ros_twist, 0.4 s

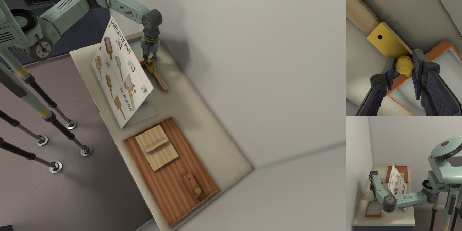R 684 -193 57, 1 0 -100, -66 75 0, 23. Base. Camera 255 -758 824, 39 25 -89, 78 -60 17

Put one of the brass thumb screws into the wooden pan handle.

twist: {linear: {x: 0.001, y: -0.001, z: 0.000}, angular: {x: 0.00, y: 0.00, z: -2.09}}
gripper: {position: 0.018}
cmd_vel: {linear: {x: 0.000, y: 0.000}, angular: {z: 0.000}}
